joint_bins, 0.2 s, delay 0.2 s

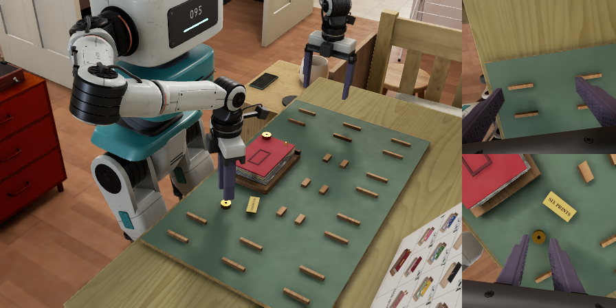R joints 101 46 -115 124 -93 72 -152, 357 -179 65, 0 0 -100, 75 -66 0, 32. L joints 92 76 -96 120 -92 86 -46, 375 343 106, 0 0 -100, 100 -1 0, 117. Torso joints 380. Base. Camera 863 -970 844, -43 69 -58, 84 54 1

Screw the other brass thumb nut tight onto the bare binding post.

128 128 128 128 128 128 127 64 128 128 128 128 128 128 128 233 128 128 128 128
